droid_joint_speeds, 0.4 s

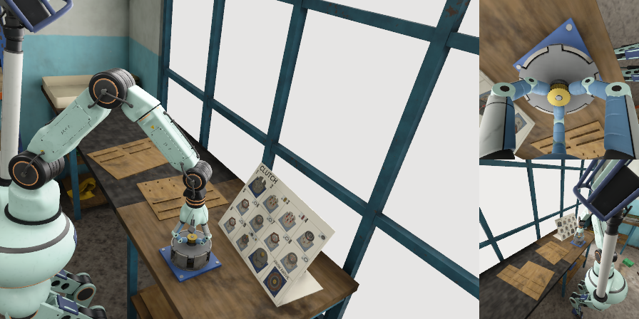R joints 42 26 102 8 44 -163, 351 -337 86, 1 -2 -100, -44 90 -2, 33, tips 0 -24 133, 22 13 133, -21 12 133. Torso joints 240. Base. Camera -154 -1129 922, 56 68 -48, 81 -56 15

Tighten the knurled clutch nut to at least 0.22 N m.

[0.00, 0.00, 0.00, 0.00, 0.00, 0.00, 0.91, 0.000, 0.027, -0.017, -0.042, -0.024, -0.028, 0.042, -0.024, -0.028, 0.000, 0.000, 0.000, 0.000]
